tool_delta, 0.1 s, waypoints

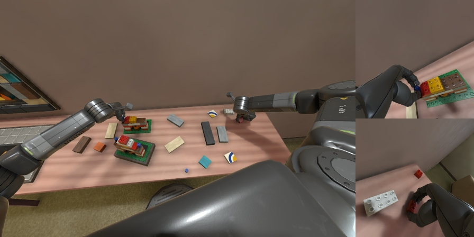R 393 648 463, 0 100 0, 91 0 42, 26, tips 15 26 124, 24 67 125, 6 67 125, -10 41 58, -21 40 53. L -299 551 403, -1 100 3, 25 3 -97, 14, tips 15 -33 124, 23 -61 125, 6 -63 125, -10 -40 60, -22 -40 54. Base. Head -20 54. Camera 662, 0 81 59, 100 0 0

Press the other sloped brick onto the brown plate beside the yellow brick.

R500500499501500500485t502520494i499492498m500490496r500501498l500501499 L500500490498500500498t500498500i500502500m500503500r500500506l501501506 B500500500 E501499
